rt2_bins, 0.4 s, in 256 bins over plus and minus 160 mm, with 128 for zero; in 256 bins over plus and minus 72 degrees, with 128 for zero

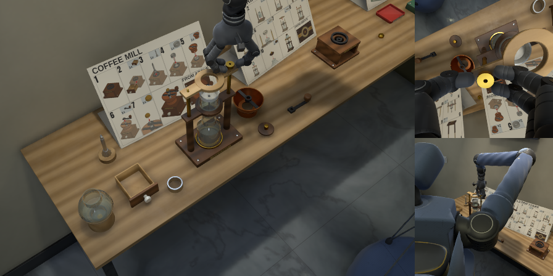R 871 -192 1095, 0 1 -100, 91 42 1, 26, tips 0 -26 158, 15 24 160, -15 23 160. Base. Camera 706 773 2059, 14 -58 -81, -97 -24 0

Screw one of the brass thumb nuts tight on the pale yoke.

0 129 127 128 128 128 203 212 128 128 128 128 127 128 128 128 128 128 128 128
